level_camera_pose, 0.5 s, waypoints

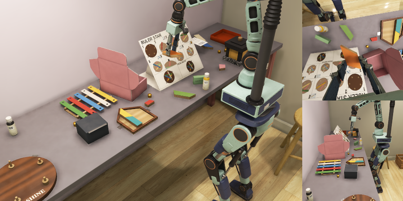R 97 839 1640, -14 98 11, -64 0 -77, 46. Base. Camera 1124, -1 59 81, 100 2 0
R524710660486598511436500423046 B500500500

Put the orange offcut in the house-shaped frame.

R493703623487599511431499427036
